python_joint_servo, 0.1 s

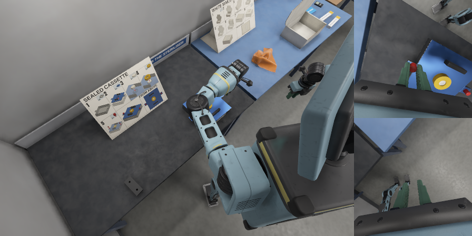R joints 115 56 -122 115 91 -69 -124, 396 -289 160, 0 0 -100, 2 -100 0, 22. L joints 79 11 -78 72 69 -92 -77, 508 38 116, 0 1 -100, -70 72 1, 16. Torso joints 512. Base. Camera -52 464 1089, 41 -9 -91, -18 -98 2
right.servo_j([2.005, 0.974, -2.132, 2.010, 1.582, -1.208, -2.171])
right.gripper.move(0.022)
left.servo_j([1.383, 0.185, -1.365, 1.251, 1.200, -1.602, -1.343])
left.gripper.move(0.016)
torso.move(0.512)
base.move(0.000, 0.000, 0.000)

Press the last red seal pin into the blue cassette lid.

right.servo_j([2.005, 0.975, -2.132, 2.009, 1.582, -1.208, -2.172])
left.servo_j([1.382, 0.187, -1.365, 1.254, 1.198, -1.598, -1.343])
left.gripper.move(0.000)
